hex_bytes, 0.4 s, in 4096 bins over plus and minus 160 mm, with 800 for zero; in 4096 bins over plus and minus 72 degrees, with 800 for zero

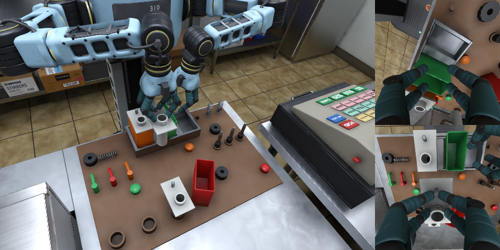R -36 454 440, 1 100 -2, 90 -1 44, 3, tips 18 -11 127, 19 8 127, -19 18 130, -19 -19 130. L 19 540 568, -19 98 -10, 80 10 -59, 32, tips 19 24 131, 19 -24 132, -19 -24 131, -19 24 131. Base. Camera 703, 7 75 66, 100 -9 0

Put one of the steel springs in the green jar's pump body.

B189F77A88067FB80FFFF800800800800800800800800800800800800B4799085679E877659B73800800800800800800800800800800800800800800800
